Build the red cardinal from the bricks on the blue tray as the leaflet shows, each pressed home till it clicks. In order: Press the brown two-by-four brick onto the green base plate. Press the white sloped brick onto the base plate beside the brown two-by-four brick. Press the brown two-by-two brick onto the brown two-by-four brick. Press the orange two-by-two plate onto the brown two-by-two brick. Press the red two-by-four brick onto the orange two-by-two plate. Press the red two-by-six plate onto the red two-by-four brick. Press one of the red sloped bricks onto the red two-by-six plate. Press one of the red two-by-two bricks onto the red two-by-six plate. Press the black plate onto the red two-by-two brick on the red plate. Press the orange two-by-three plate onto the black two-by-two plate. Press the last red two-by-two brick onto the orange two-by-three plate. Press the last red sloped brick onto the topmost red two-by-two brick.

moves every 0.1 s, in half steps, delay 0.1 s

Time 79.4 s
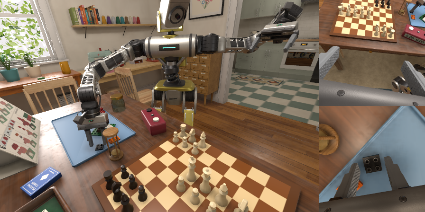C526 R425605374503598479401500485044e406543455 L604524410437561451441505581110e638526500

R501518502
R500516500
R500510500
hold
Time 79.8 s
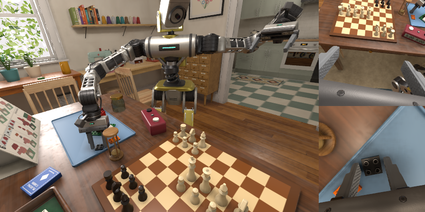C526 R425608375503598480401500485041e406544455 L604524410437561451441505581110e638526500

hold
R500500500500500500460
hold
hold
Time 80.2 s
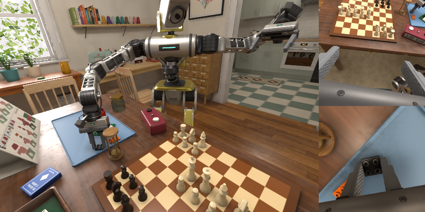C526 R425609375503598480401500485031e407544455 L604524410437561451441505581110e638526500

hold
R500496500
R500478500
R500454500
R498430505e484466503
